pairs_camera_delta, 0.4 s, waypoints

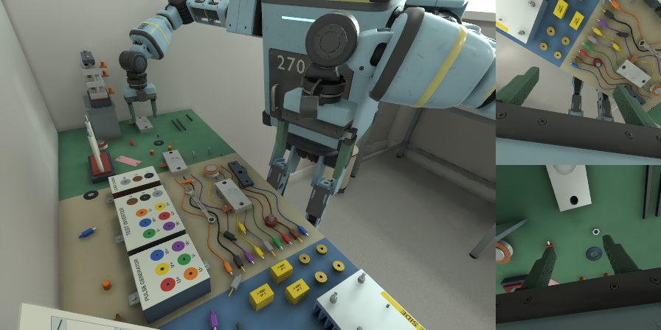R -414 -194 1026, -3 83 56, 85 -27 45, 70. L 114 -12 489, -4 82 57, -78 -38 50, 110. Base. Camera 529, 4 -82 -56

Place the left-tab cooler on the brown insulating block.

R: position x=-53 y=-22 z=+99 rotation rx=+0.0 ry=-0.4 rz=-0.3 | L: position x=+0 y=+0 z=+0 | base forward=+0 left=+0 turn_left=+0.0
